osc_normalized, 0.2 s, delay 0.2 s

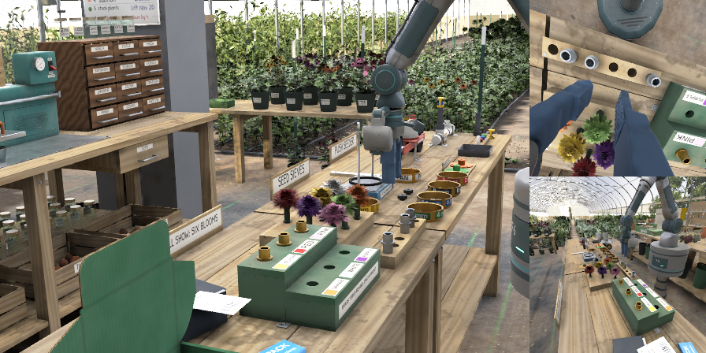R 442 -156 193, -1 2 -100, 38 92 1, 36. Base. Camera 642 1566 613, 6 -97 -23, -100 -6 -3

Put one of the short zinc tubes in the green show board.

[-0.124, -0.213, -0.121, 0.000, 0.000, 0.000, 0.19, 0.000, 0.000, 0.000]
